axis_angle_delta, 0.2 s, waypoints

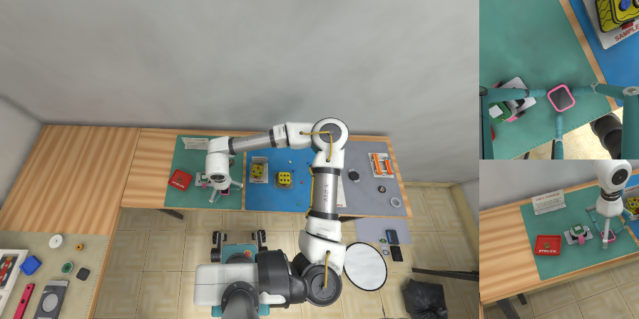R 381 63 2, 0 0 -100, -90 -44 0, 56, tips 0 -35 179, 30 17 179, -30 17 179. Camera 138 -6 911, 40 -1 -92, -3 -100 0

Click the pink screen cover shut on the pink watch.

position: 0.0 0.0 -1.0; gripper: 5.6; thumb: 0.0 0.0 0.0; index: 0.0 0.0 -0.1; middle: 0.0 0.1 0.0
